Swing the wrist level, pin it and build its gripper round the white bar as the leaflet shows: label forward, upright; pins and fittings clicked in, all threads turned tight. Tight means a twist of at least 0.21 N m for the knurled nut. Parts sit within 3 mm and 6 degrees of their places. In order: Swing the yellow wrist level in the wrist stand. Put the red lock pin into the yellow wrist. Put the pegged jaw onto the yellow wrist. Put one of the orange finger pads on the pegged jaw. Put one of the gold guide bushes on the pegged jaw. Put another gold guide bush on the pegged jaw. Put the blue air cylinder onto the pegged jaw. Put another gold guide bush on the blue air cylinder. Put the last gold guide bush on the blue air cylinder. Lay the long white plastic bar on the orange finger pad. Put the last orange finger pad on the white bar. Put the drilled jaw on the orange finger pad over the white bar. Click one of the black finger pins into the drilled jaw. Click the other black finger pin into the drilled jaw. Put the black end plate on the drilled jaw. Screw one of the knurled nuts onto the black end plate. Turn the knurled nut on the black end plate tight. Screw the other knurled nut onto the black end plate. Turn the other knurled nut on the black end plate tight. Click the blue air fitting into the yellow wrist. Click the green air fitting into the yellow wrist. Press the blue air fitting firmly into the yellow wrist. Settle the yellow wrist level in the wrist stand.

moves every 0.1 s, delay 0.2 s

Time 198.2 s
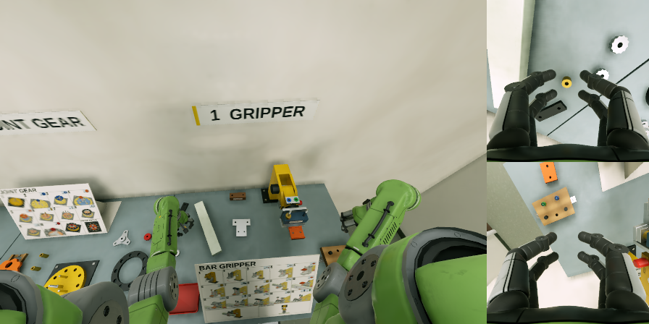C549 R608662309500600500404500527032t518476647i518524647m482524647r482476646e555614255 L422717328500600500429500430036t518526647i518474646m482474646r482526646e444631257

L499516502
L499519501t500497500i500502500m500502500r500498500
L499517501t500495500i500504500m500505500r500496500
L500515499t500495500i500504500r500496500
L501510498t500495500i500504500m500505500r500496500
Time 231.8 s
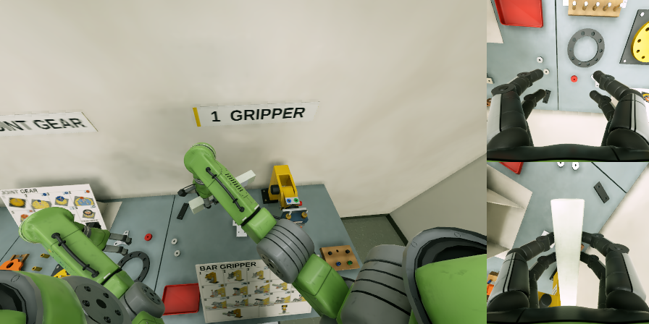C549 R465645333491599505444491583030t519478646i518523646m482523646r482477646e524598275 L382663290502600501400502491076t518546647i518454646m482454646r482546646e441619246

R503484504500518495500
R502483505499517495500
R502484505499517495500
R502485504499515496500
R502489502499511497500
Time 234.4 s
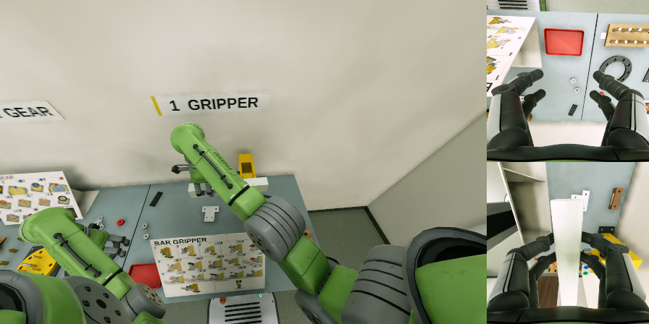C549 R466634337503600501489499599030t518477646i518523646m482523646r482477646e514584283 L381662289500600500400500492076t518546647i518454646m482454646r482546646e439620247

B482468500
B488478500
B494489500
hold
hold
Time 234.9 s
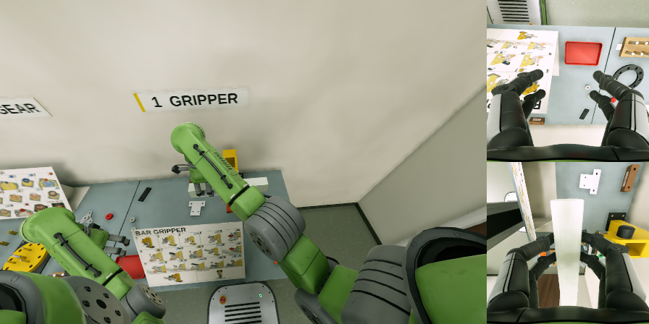C549 R465633338502600501489499599030t518477646i518523646m482523646r482477646e514584283 L380662289499600500400499492076t518546647i518454646m482454646r482546646e439621247

hold
hold
hold
hold
L503498498
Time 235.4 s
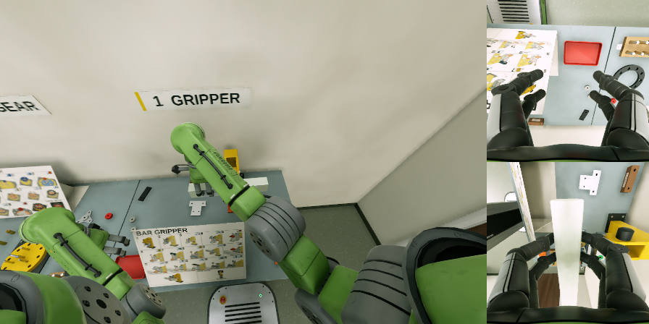C549 R466634337503600501489499599030t518477646i518523646m482523646r482477646e518584281 L381663289500600500400500492076t518546647i518454646m482454646r482546646e443620245

hold
hold
hold
R501505499
R503513498
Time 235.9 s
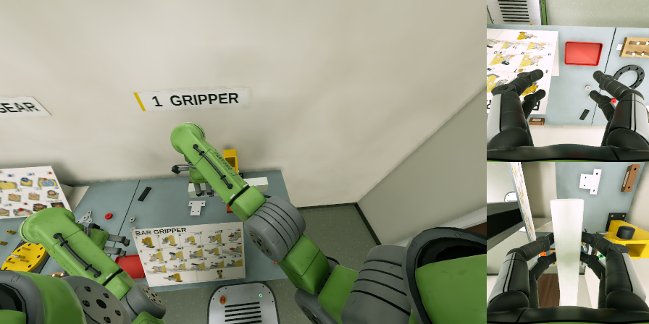C549 R466634337503600501489499599030t518477646i518523646m482523646r482477646e517584282 L381662289500600500400500492076t518546647i518454646m482454646r482546646e442620246

R504527498
R503538498
R503546498
R503545498
R502536498
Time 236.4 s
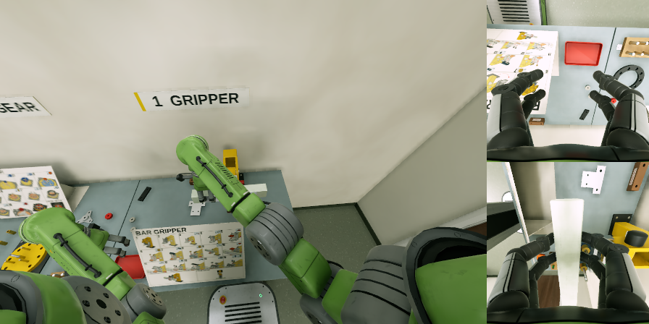C549 R466648337503600501489499599030t518477646i518523646m482523646r482477646e517590281 L381662289500600500400500492076t518546647i518454646m482454646r482546646e442620246

R502525499
R502515499
R502508498
R501502498
Re499522500
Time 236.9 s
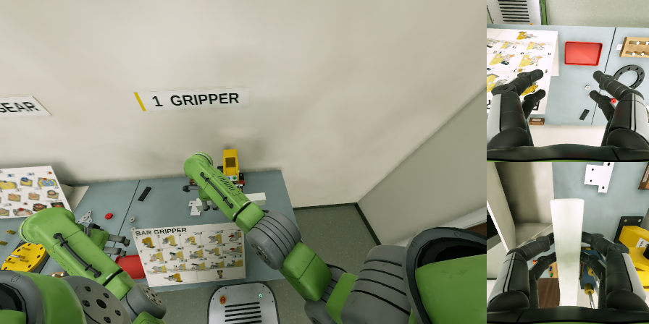C549 R467664337503600501489499599030t518477646i518523646m482523646r482477646e518599280 L381662289500600500400500492076t518546647i518454646m482454646r482546646e442620246

R501498499e500522501
Re500522501
Re500522501
Rt500531486i500457477e500522501
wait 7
R502499498
hold
hold
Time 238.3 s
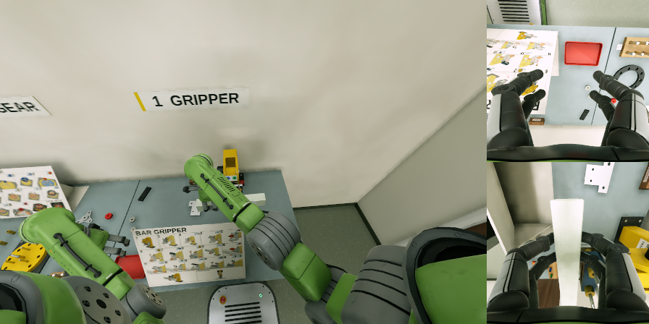C549 R466664337503600501489499599030t518477646i518523646m482523646r482477646e518600280 L381662289500600500400500492076t518546647i518454646m482454646r482546646e442620246

hold
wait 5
R504499499500501499500
R505501498e503505499
R505503498
R503503499
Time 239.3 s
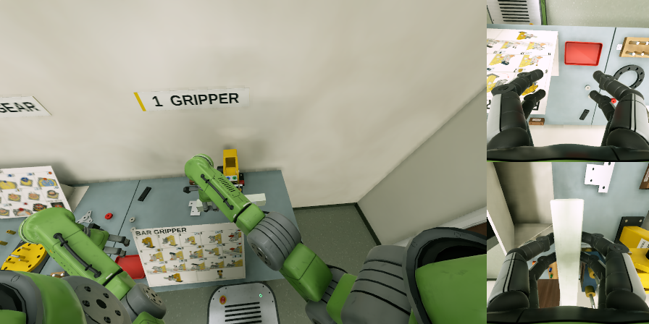C549 R467665337503600501490499599030t518477646i518523646m482523646r482477646e519600280 L381662289500600500400500492076t518546647i518454646m482454646r482546646e442620246

R502503499
R501504499
Re500506500
hold
Rt500530487i500458478r500542475
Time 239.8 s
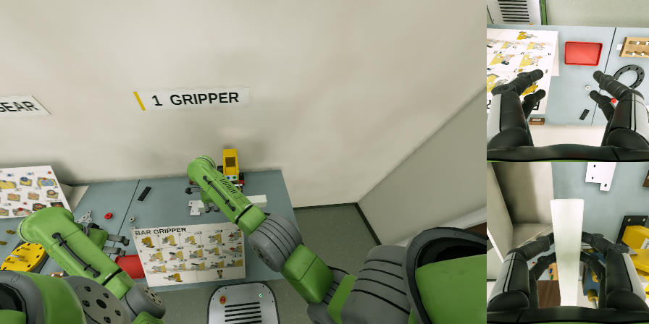C549 R468667337503600501490499600030t518477646i518523646m482523646r482477646e519602280 L381661289500600500400500492076t518546647i518454646m482454646r482546646e442620246

hold
hold
R502500499500500501500t500516495i500477492m500475490r500524491
Rt500500499i500499500m500499500r500501500
Rt500499500i500501500m500501500r500499500
R501500498t500499500i500501500m500501500r500499500
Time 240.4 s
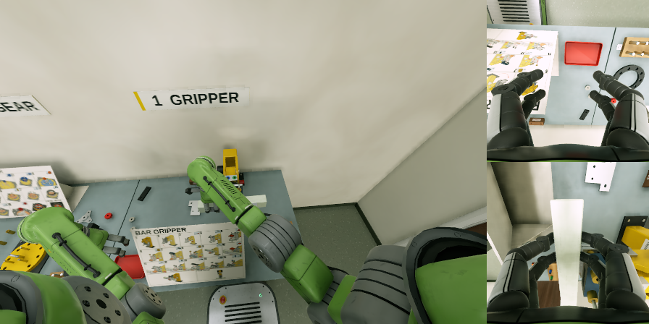C549 R468667337501600501490499599031t518477646i518523646m482523646r482477646e520603280 L381662289500600500400500492076t518546647i518454646m482454646r482546646e442620246

Rt500499500i500501500m500501500r500499500
Rt500498500i500502500m500502500r500498500
Rt500495500i500505500m500505500r500495500
Ri500505500m500505500
Ri500503500
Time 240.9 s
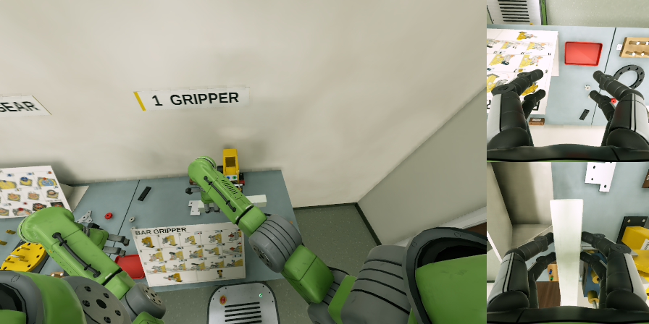C549 R468667337502600501490499600037t518474647i518526646m482526647r482474646e520603280 L381662289500600500400500492076t518546647i518454646m482454646r482546646e442620246

Rm500501500
hold
hold
R501491499
R503483498
R512476493500497500500e508494493
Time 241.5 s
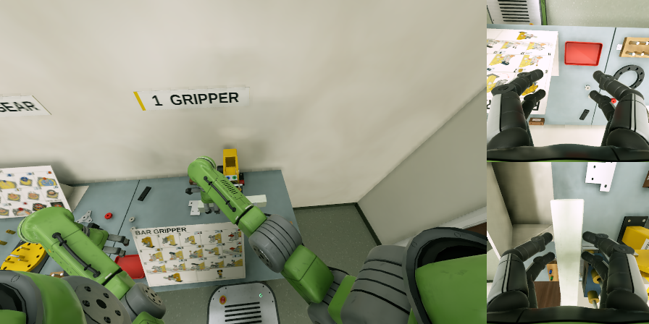C549 R468667337502600501490499600045t518469647i518531646m482531647r482469647e520603280 L381662289500600500400500492076t518546647i518454646m482454646r482546646e442620246

R524473487500493500500e517502486 Le500499500
R537476480500489500500
R546482475499486499500t500497500i500503500m500503500r500497500
R550487473499485499500t500492500i500508500m500508500r500492500
R551490473499485499500
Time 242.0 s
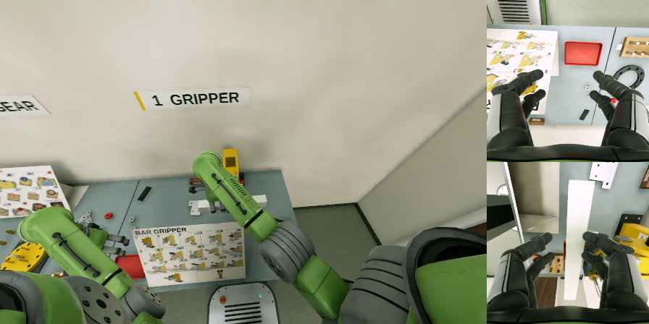C549 R477656332501600502481498598045t518469647i518531646m482531647r482469647e527602273 L381662289500600500400500492076t518546647i518454646m482454646r482546646e442620246

R551493473499485499500
R551496474499485499500
R551498473498485499500
R551500472498485499500
R551502472499485499500
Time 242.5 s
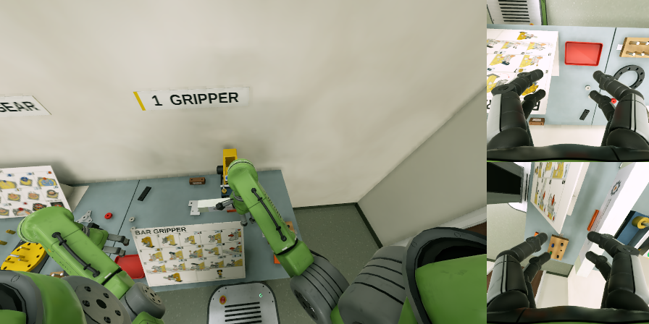C549 R502651319500600503455498589061t518462647i518538646m482538647r482462647e544612256 L381661289500600500400500492076t518546647i518454646m482454646r482546646e442620246

R551504472499484498500
R550510473499483498500
R547518475499482499500
R541529478498481499500
R533538482498480499500
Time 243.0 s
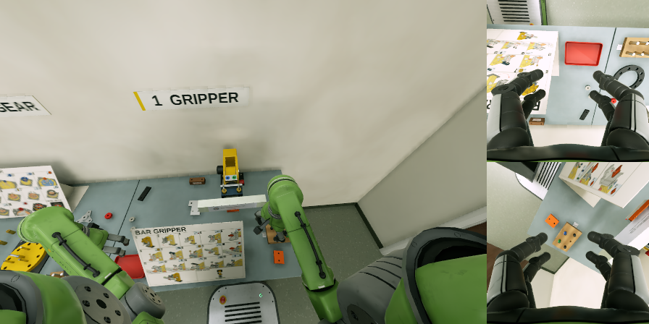C549 R529653305500600502431498573061t518461647i518538646m482539647r482462646e553616236 L381661289500600500400500492076t518546647i518454646m482454646r482546646e441620247

R524546487499481499500
R516552491500482499500
R509555495500483499500
R504555498500484499500
R501556499500485499500
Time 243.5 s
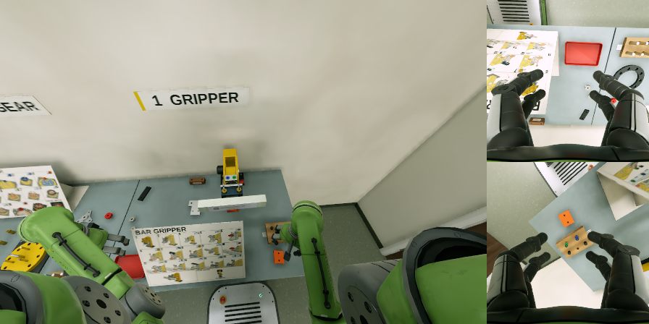C549 R544674297500600501411499545061t518461647i518538646m482539647r482462646e551630222 L381661289500600500400500492076t518546647i518454646m482454646r482546646e442620247

R501556500500485500500
R501555500500485500500
R500552499501486500500
R500542499501489500500
R500530499501493500500
